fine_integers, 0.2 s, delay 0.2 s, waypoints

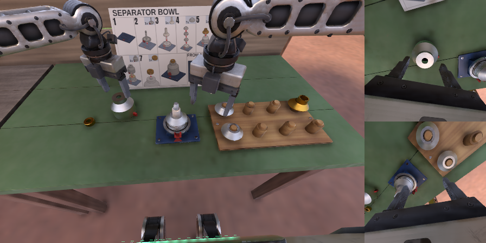R 394 -92 140, 0 0 -100, -50 -87 0, 86. L 512 204 104, 0 0 -100, -40 -92 1, 76. Base. Head -3 52. Camera 116 -3 423, 62 -3 -78, -4 -100 0
39446,-9171,14045,-30331,8045,9,8598,51172,20372,10361,30692,-6454,-40,7626,0,0,0,-449,9018

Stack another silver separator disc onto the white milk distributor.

37440,-16887,9693,-30375,8058,-4,8598,51166,20394,10320,30700,-6455,-37,7626,-16,8,-1,-438,9004
